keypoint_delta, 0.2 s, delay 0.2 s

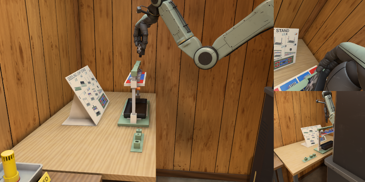R 23 60 1160, -5 99 10, -41 -11 90, 55, tips 19 19 149, 27 93 150, 5 93 150, -16 87 145. Base. Camera 489, 0 27 96, 100 -1 0

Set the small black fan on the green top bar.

R490498535487497503521504485t500511499i500493499m500495499r500500500 B500500500
